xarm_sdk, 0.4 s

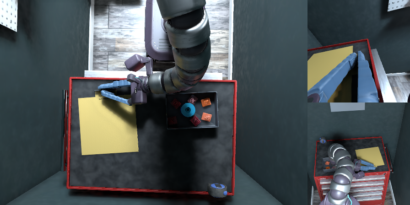R 528 -307 20, 9 -94 -32, -100 -8 -5, 5. Camera 584 -50 1039, -1 -5 -100, -2 100 -5
arm.set_servo_cartesian([528.5, -306.7, 20.1, -170.8, -71.0, -94.0])
arm.set_gripper_position(40)

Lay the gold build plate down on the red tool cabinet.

arm.set_servo_cartesian([528.3, -306.1, 17.8, -171.1, -70.5, -93.7])
arm.set_gripper_position(142)
